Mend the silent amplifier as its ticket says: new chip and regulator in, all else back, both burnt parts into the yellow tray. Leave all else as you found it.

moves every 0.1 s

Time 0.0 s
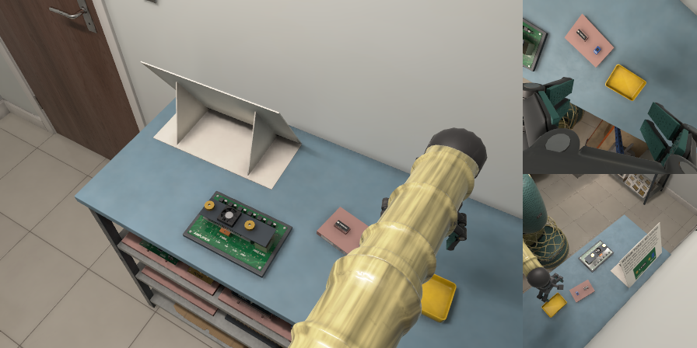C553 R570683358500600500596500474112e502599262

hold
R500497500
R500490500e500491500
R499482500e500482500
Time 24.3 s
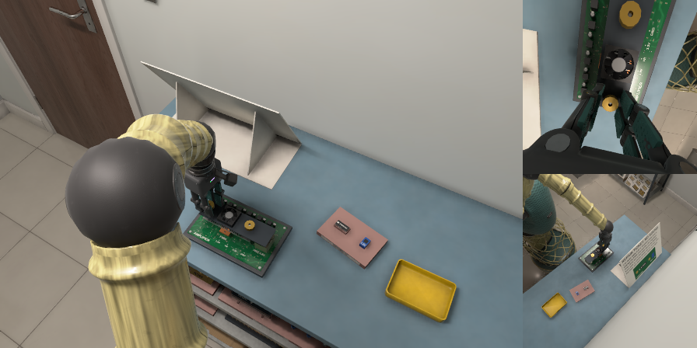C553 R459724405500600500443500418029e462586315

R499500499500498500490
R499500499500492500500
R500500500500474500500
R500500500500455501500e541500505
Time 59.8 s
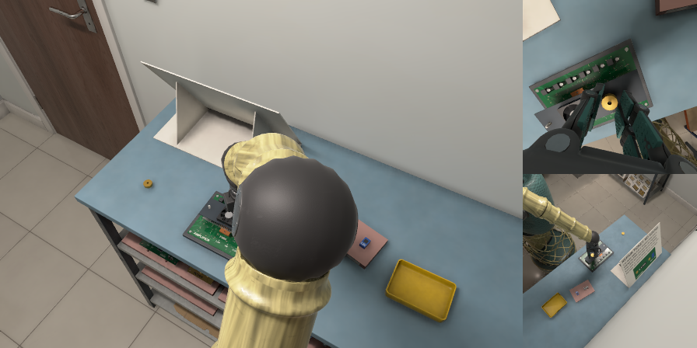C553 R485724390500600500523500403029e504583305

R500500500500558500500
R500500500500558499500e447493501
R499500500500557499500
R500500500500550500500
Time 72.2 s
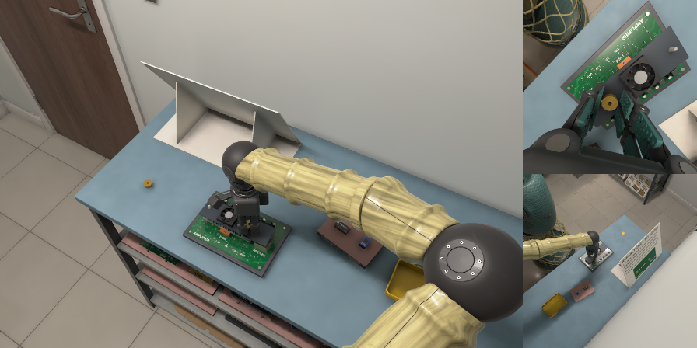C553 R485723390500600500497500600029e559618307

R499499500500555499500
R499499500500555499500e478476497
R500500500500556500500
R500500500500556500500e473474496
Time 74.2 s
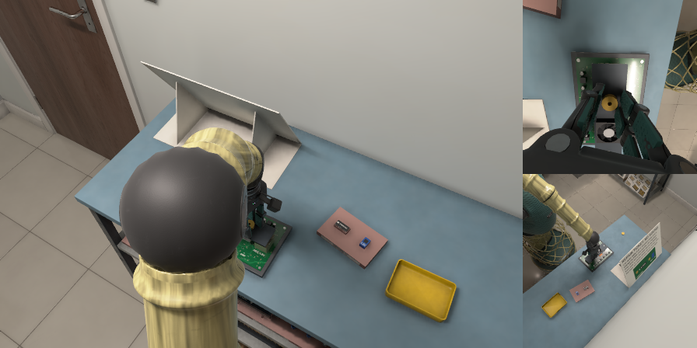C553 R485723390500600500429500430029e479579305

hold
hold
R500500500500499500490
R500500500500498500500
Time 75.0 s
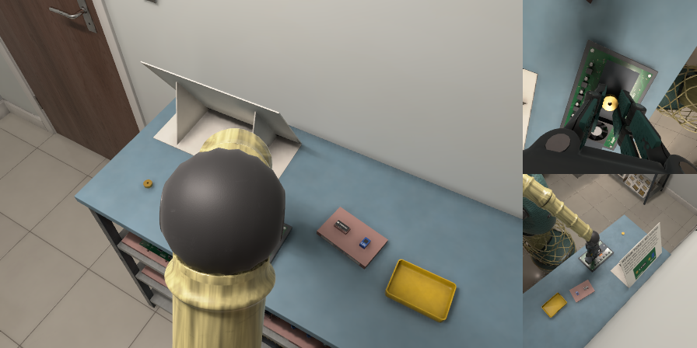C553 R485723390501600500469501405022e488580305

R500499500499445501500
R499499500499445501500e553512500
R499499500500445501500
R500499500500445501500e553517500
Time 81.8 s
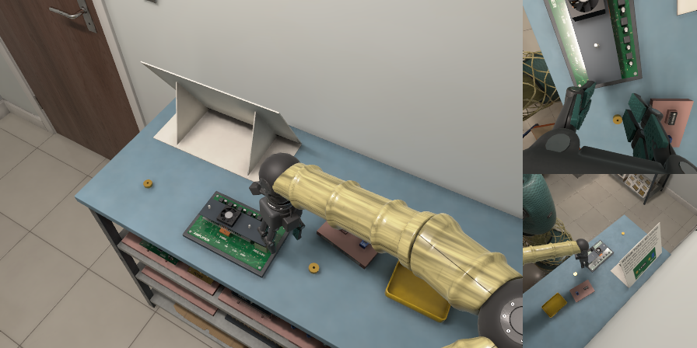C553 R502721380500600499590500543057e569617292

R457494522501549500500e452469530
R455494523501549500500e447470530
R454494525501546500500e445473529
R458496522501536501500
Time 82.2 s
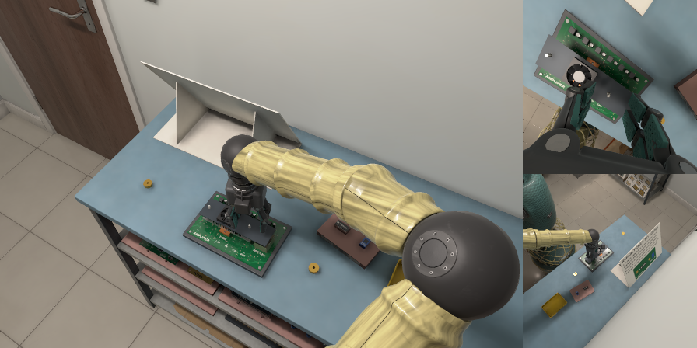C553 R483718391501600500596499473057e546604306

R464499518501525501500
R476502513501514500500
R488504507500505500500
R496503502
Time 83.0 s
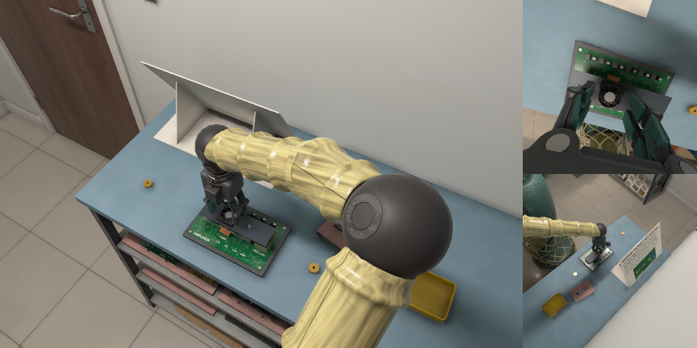C553 R472719397500600500587500450057e533601313

hold
hold
hold
R500507500e503505503
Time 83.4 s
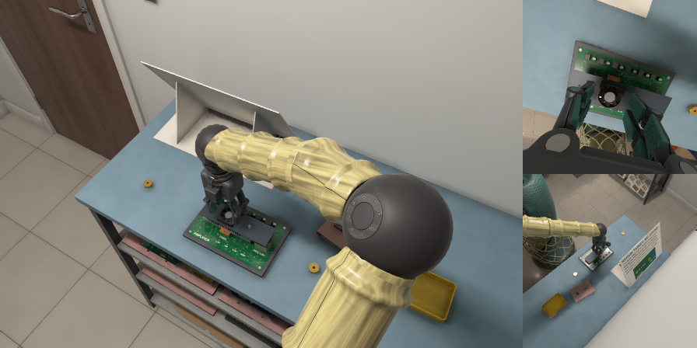C553 R472719397500600500587500450057e533601313

R500513500
R500514500
R499509500
R499505500
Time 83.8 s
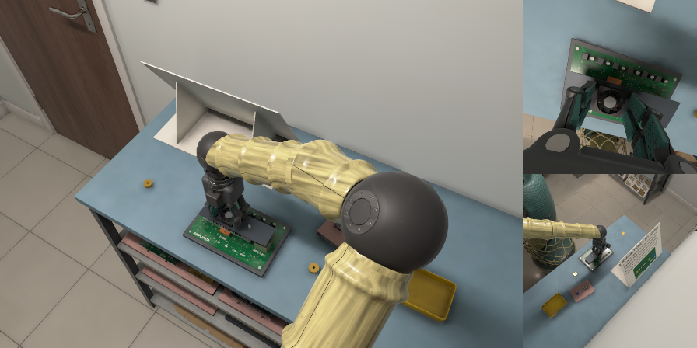C553 R472724397500600500587500450057e533603316

R500503500
hold
hold
R500499500500500500481
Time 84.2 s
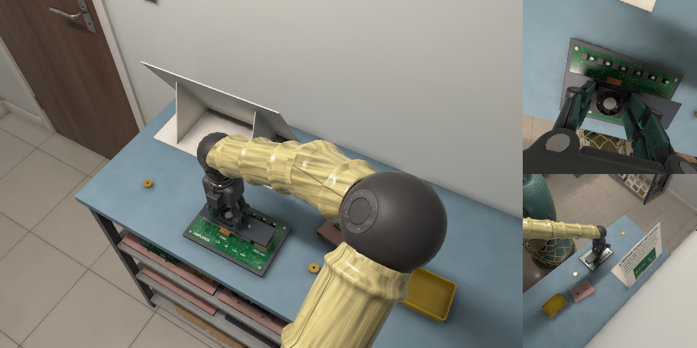C553 R472725397500600500587500450057e533603316

hold
R500500500
hold
hold
hold
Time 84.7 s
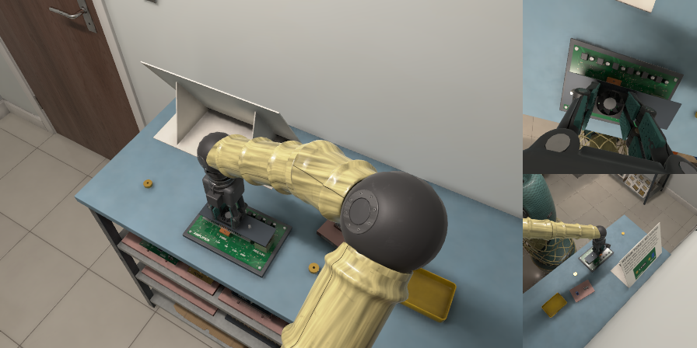C553 R472725397500600500587500450044e533603316

R499492500
R500484499
R505480494e509494486
R512481488e516494481
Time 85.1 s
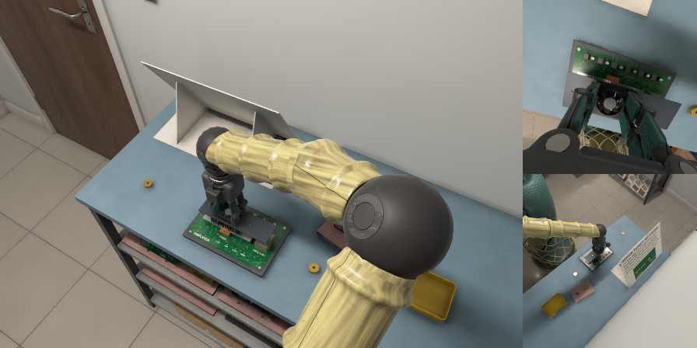C553 R473719396500600500587500450044e534601312

R524488479e522494473
R532494471e528495467
R536500466500500500500e532498465
R537503465e531500464
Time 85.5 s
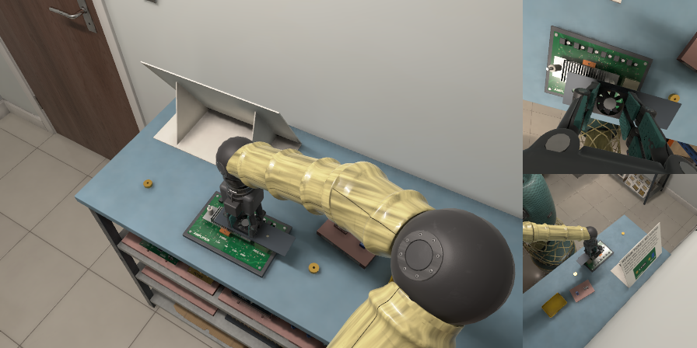C553 R483716387500600500587500450044e546599299

R537505465e530503464
R537505466e529505463
R537505466e529506462
R536508466e528508462
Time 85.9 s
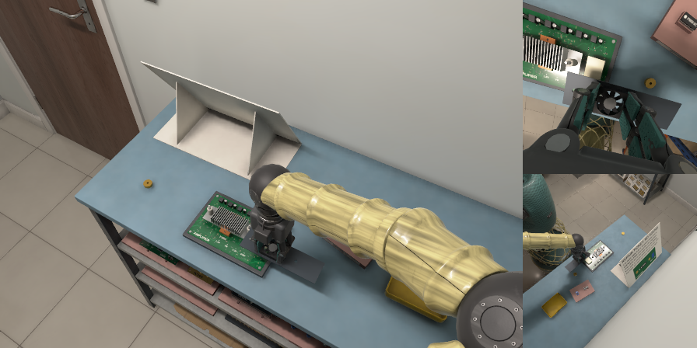C553 R501719369499600501587501450044e559602281

R534516469e525511469
R530525473e522513478
R521533481e514512493
R513536488e507510505
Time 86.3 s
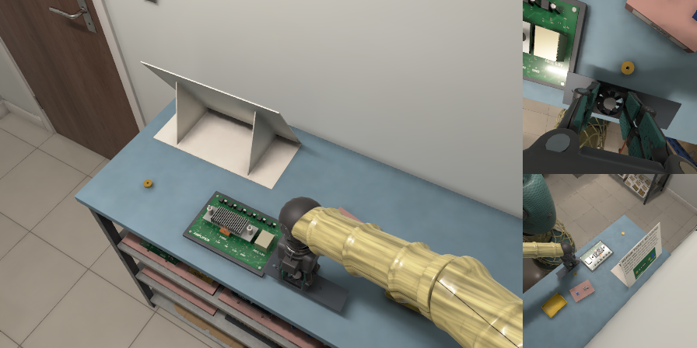C553 R514729357499600500587501450044e569607271

R506529494e503507510
R502519498
R501511499
R500505500
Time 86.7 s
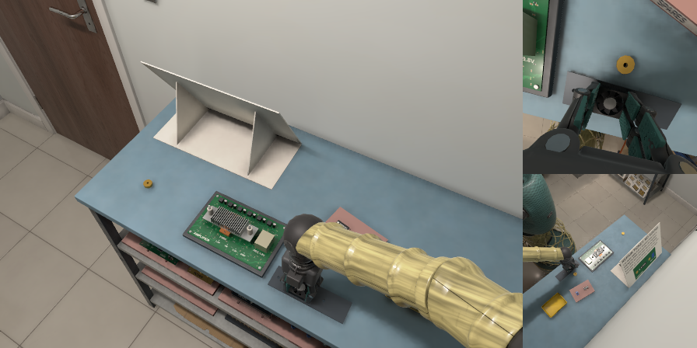C553 R516739355500600500587500450044e570609275

hold
hold
R499500500500500500511
hold
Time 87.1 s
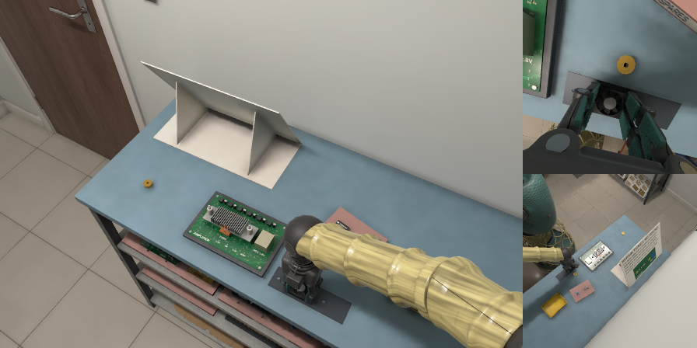C553 R516740355500600500587500450049e570609276

hold
hold
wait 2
R500489500500499500500
R498477501500496500470e502497486
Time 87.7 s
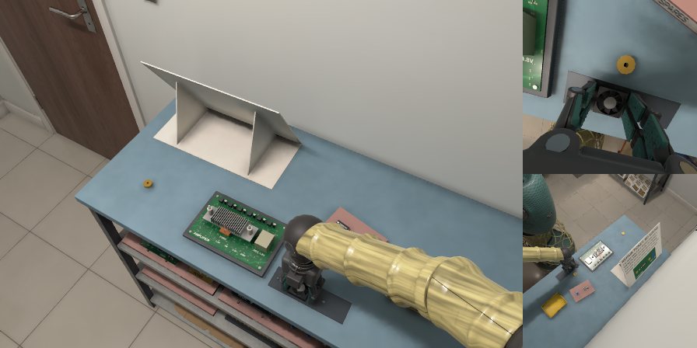C553 R516738355500600500587500451055e569609274

R491467506500490500500e501497489
R484465513500484500500e497496499
R474471522500479500500e491496515
R465481528499474500500e486498531
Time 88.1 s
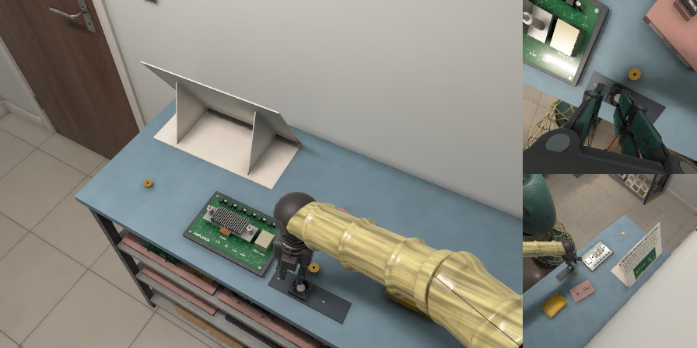C553 R509724361500600501596500471025e568607274

R461491531499471500500e483502541
R461496532500469500500e483505542
R461497532500468501500e483507542
R460497532500467501500e483509542
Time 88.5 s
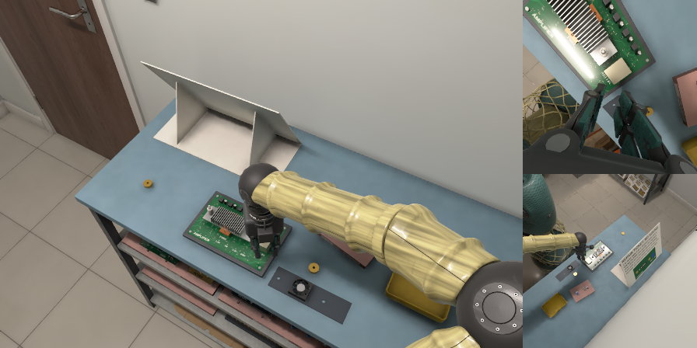C553 R493721375501600500599500517025e561609292

R459498533500466501500e482511541
R460499532500467501500e480512540
R460498532501469501500e479512539
R460498532501471501500e478512538
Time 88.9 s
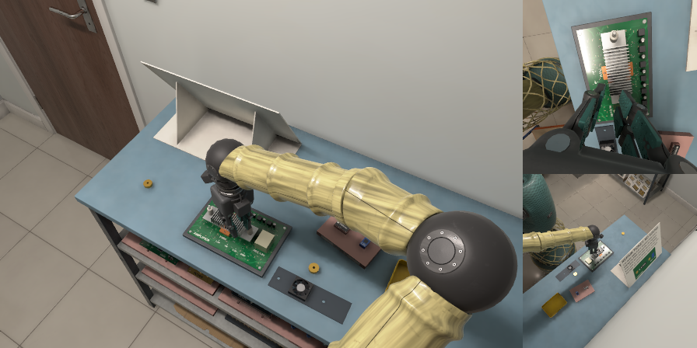C553 R476719389500600499579500561025e552613310

R460498532501473500500e475512537
R462500531501477500500e474512534
R468501526500484501500e477511528
R475503521500489501500e481509522
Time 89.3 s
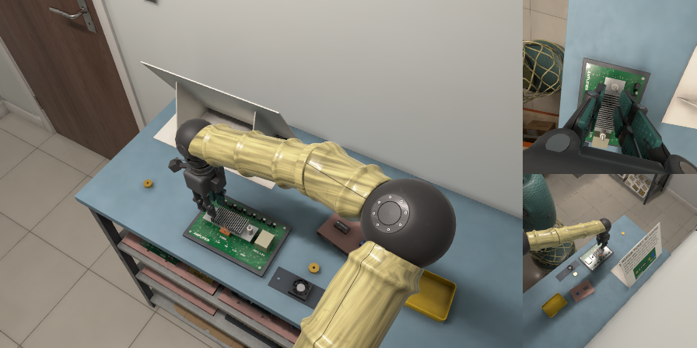C553 R460719403500600499554500584025e541618325

R484504513e487506514
R492505506501498500500
R498502502
hold
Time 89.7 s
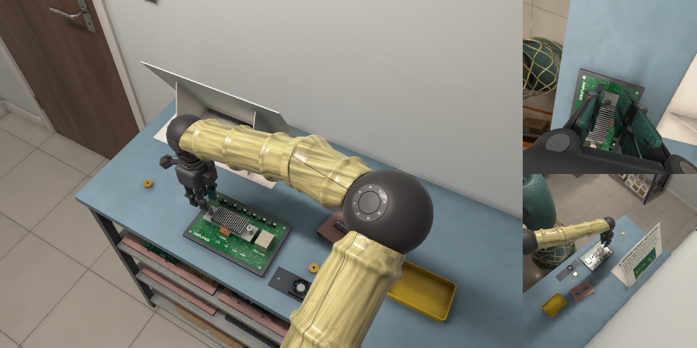C553 R456721407500600500550500587025e537620329

hold
R499500500
hold
hold
R500500500
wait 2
R500509500
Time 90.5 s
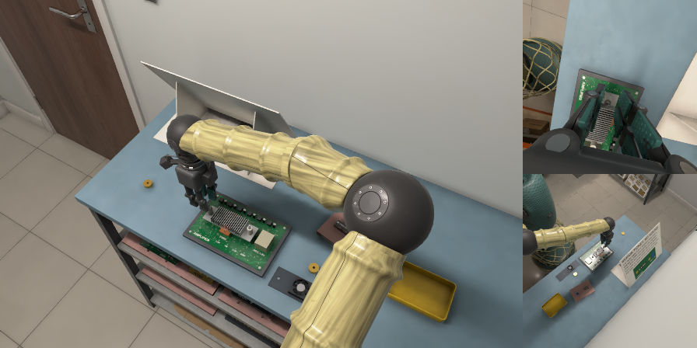C553 R456721407500600500550500587025e537620329

R500518501500501500500
R500520501
R500516500
R500510499
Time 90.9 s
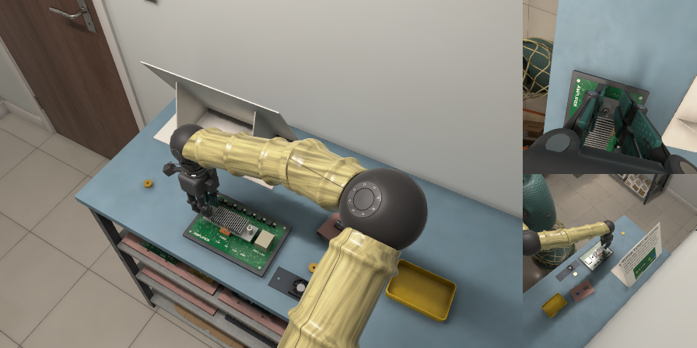C553 R456729407500600500551500586025e537622332

R500504499
R500501500
hold
R499500500500500500484
hold
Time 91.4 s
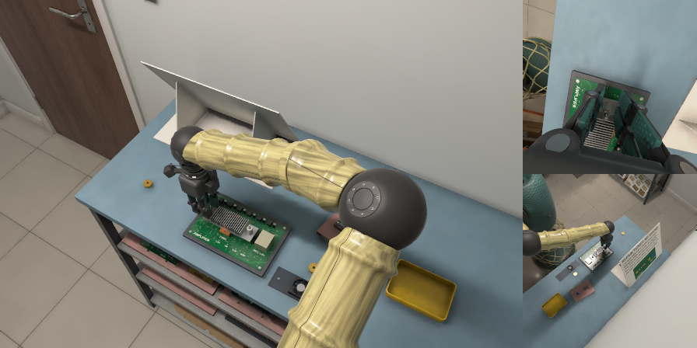C553 R456729407500600500551500586025e536622332

hold
hold
hold
hold
R500489500500500500507e503499497
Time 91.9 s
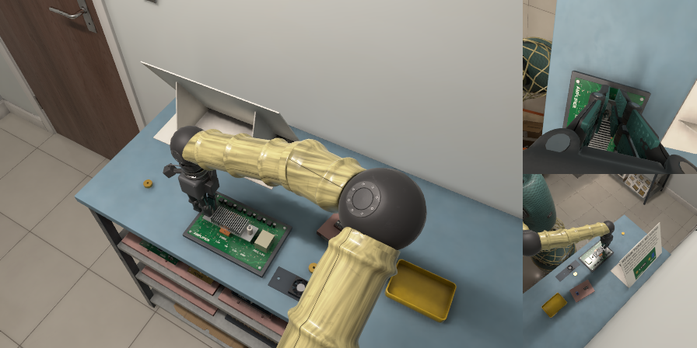C553 R456729407500600500551500586013e536622332

R500478500e504495493
R500472500e502491492
R497474502e498490494
R488485508e489496504
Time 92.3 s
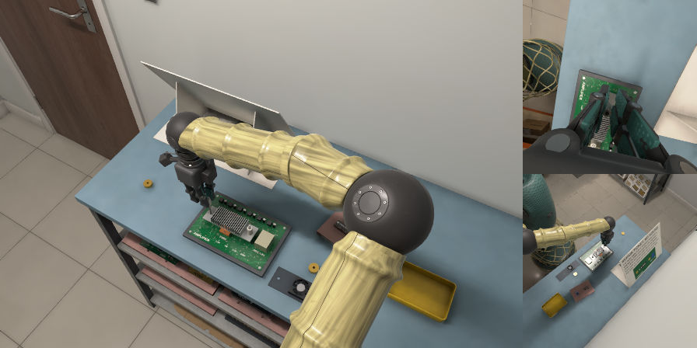C553 R455718408500600500551500586013e537619329

R478498515e480502514
R469511522e471509524
R464520526e466514529
R463525527e463518530
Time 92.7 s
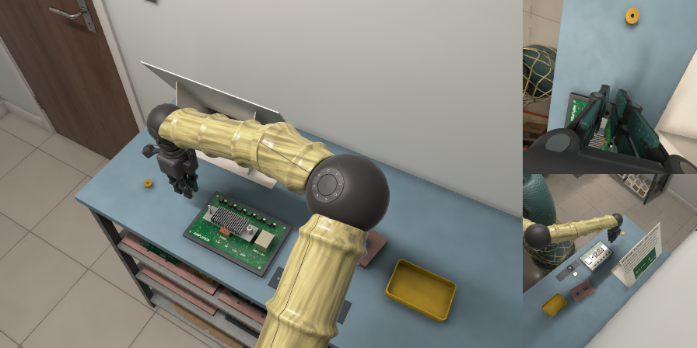C553 R444722416500600499551501586013e525623339

R464526526e464519527
R465526524e466520525
R469524521e470520522
R477520516
